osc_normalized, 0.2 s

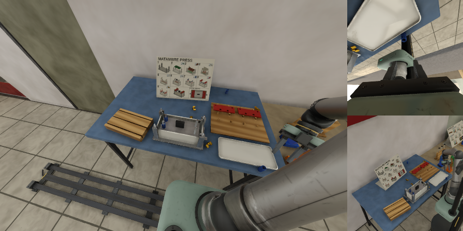R 289 -236 974, -53 32 -78, -51 -86 0, 44. Base. Head 12 50. Camera 8 166 1449, 63 14 -76, 22 -98 0

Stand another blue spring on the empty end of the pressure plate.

[-0.010, 0.003, -0.242, -0.007, -0.012, -0.003, 0.19, 0.000, 0.000, 0.000, 0.000, 0.000]
